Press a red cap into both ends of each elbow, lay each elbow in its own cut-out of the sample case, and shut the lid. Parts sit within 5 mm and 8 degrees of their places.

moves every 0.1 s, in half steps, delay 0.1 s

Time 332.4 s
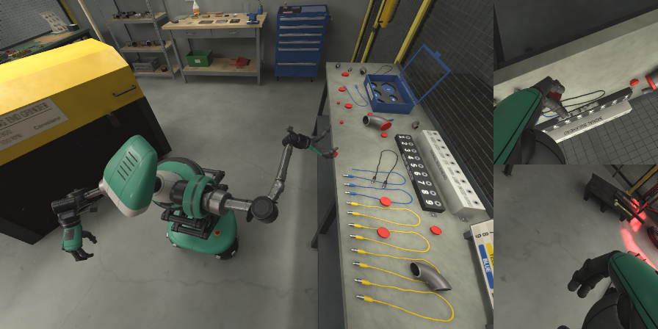C549 R318709321500600500512500401042t515518624i523575625m506575625r490540566l478539559e264714388 L596660426593470519468405507096t515537606i521370607m504397625r487369604l472430609e509682347

L611510524497484516500e515522625
L585526522497486514500e505490595
L555544516495490510500i499501500e499486548
L530552508498494506500e499496508
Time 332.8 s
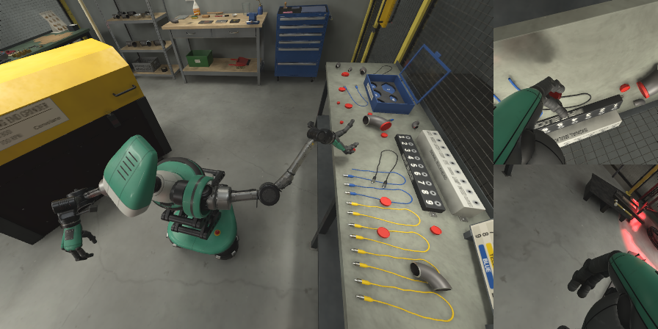C549 R318709321500600500512500401042t515518624i523575625m506575625r490540566l478539559e264714388 L620662431593481530478403505096t515537606i522369607m504397625r487369604l472430609e513688373

L514552503e501504482
L506548502
L500534502
L498520502i499499500
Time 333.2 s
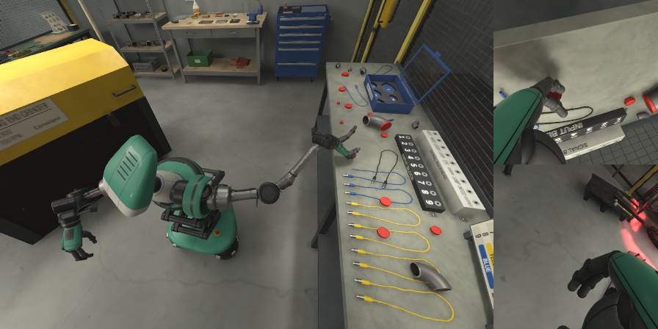C549 R318709321500600500512500401042t515518624i523575625m506575625r490540566l478539559e264714388 L623672432593482532480402505096t515537606i522370607m504397625r487369604l472430609e513689369

hold
hold
hold
Li499501500
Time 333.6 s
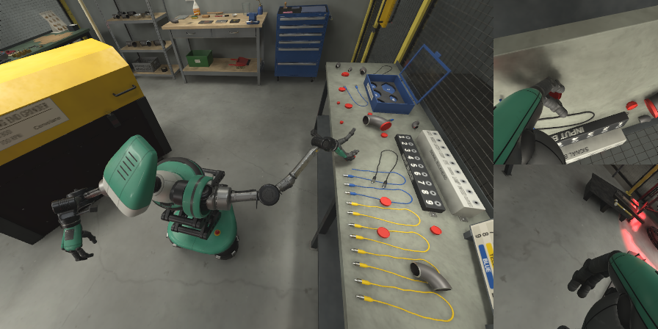C549 R318709321500600500512500401042t515518624i523575625m506575625r490540566l478539559e264714388 L623673432593482532480402505096t515537606i522369607m504397625r487369604l472430609e513689369

L502500500498500502500
L504500502498500504500
L506502502500500506500i500499499
L508504503499500510500
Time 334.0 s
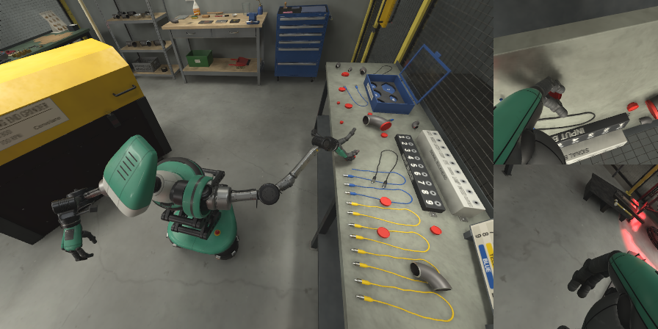C549 R318709321500600500512500401042t515518624i523575625m506575625r490540566l478539559e264714388 L623674432593484532481402506096t515537606i522370607m504397625r487369604l472430609e513689370

L510502501497502512500
L510504503497500512500i499501501
L508506503497500512500i499501501
L506508502497500510500
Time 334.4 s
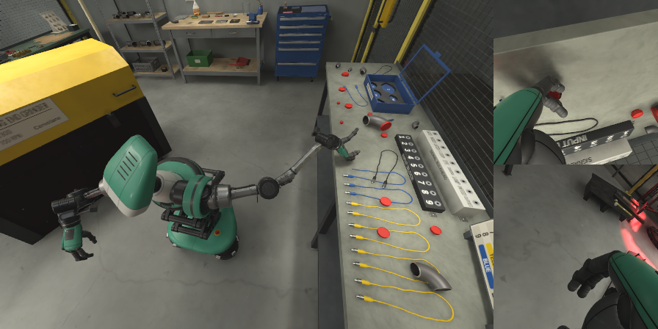C549 R318709321500600500512500401042t515518624i523575625m506575625r490540566l478539559e264714388 L625675432594492532489401507096t515537606i522369606m504397625r487369604l472430609e513687377

L504506502i499500500
L502506502i499499499
Li500499499
hold
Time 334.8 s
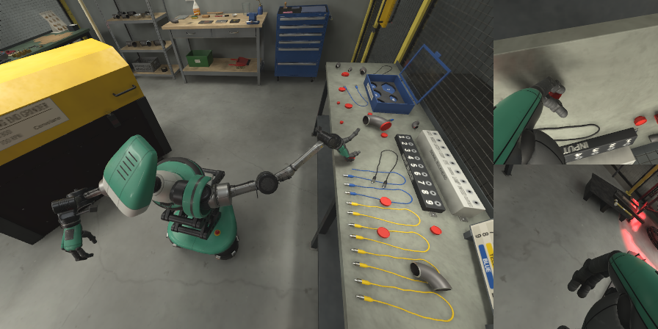C549 R318709321500600500512500401042t515518624i523575625m506575625r490540566l478539559e264714388 L626676433594496533493401509096t515537606i522371607m504397625r487369604l472430609e512684382

hold
hold
Li501500502r497506508
Li502505506r494506508
Lr495506507
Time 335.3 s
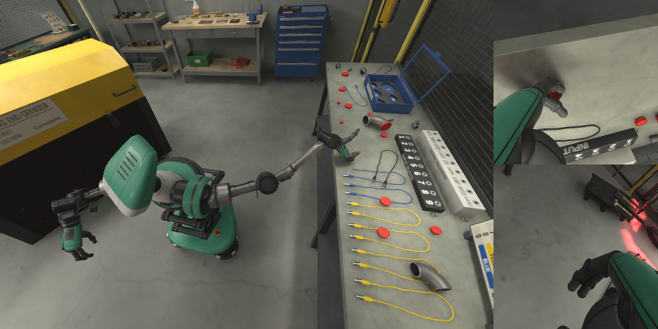C549 R318709321500600500512500401042t515518624i523575625m506575625r490540566l478539559e264714388 L626676433595496532493401509096t515537606i522370607m504397625r487370606l472430609e512684382

Li501501503r500502504
Li500498500r503498500
Li500498499r503495498
hold
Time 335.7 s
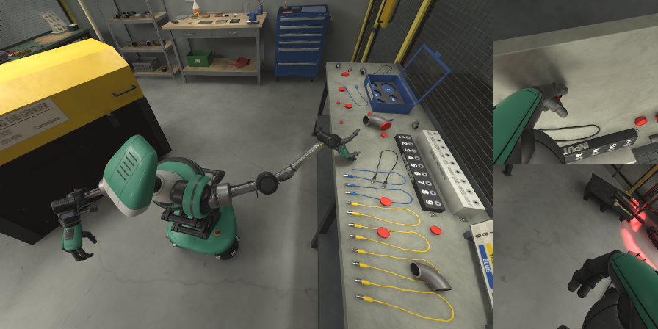C549 R318709321500600500512500401042t515518624i523575625m506575625r490540566l478539559e264714388 L626676433595496532493401509096t515537606i524372612m504397625r484374613l472430609e512684381

Li500498498
hold
hold
L498490498500500498500
L494482498500500494500
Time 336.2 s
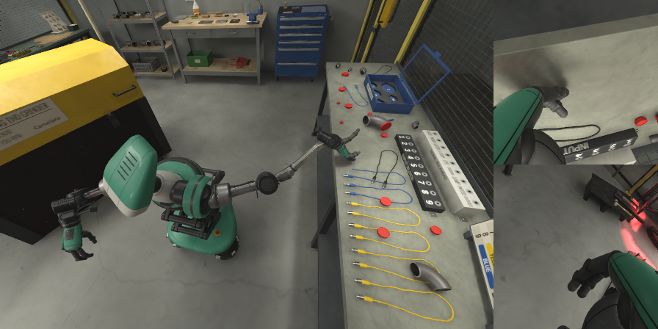C549 R318709321500600500512500401042t515518624i523575625m506575625r490540566l478539559e264714388 L626676433595496532493401509096t515537606i523374614m504397625r485371611l472430609e512684381

L488468497503500490500
L478458496503502486500
L460450493503504482500
L440448492503506482500
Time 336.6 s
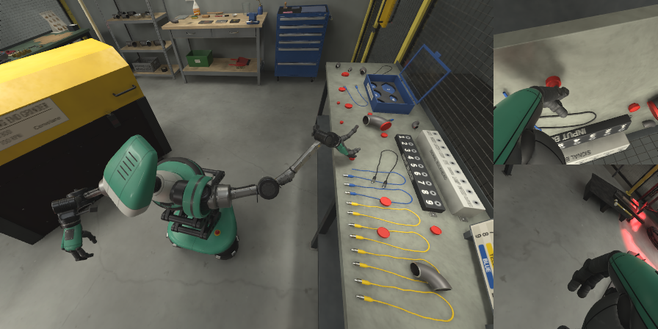C549 R318709321500600500512500401042t515518624i523575625m506575625r490540566l478539559e264714388 L622669432594488531485401507096t515537606i523374614m504397625r485370611l472430609e513686376

L418450490503508486500
L401452489501510488500
L391456486501512488500
L389458486501514488500
